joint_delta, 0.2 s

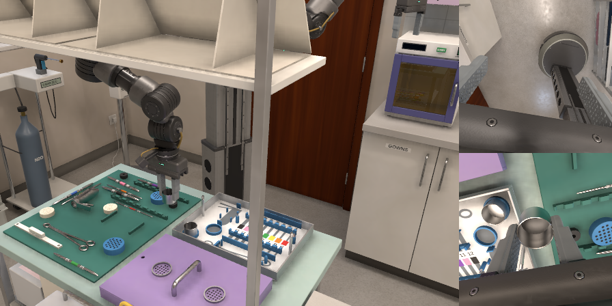R joints 83 80 -106 114 -69 -11 8, 347 -515 123, 0 0 -100, -91 -42 0, 38. L joints -12 140 26 114 -72 46 139, 399 411 511, 0 0 -100, 0 -100 0, 110. Torso joints 929. Base. Camera 1314 -957 760, -75 50 -43, 56 83 1

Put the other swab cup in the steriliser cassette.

R499413513489484500579490 B500500500
